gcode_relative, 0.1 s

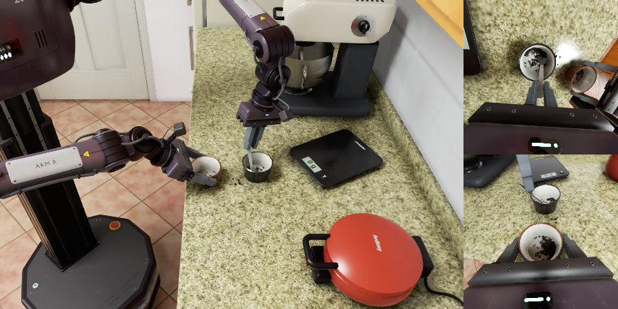R 452 226 35, 43 66 -62, 84 -54 0, 83. L 507 345 78, -8 -22 -97, -40 -89 24, 11. Camera 962 -299 762, -46 57 -68, 77 64 2

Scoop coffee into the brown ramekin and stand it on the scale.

T1 G91 G1 X0.0 Y0.0 Z0.0 A0.0 B0.0 C0.0 S70.0
T2 G91 G1 X-0.1 Y0.0 Z0.5 A1.2 B-0.2 C-0.2 S0.2
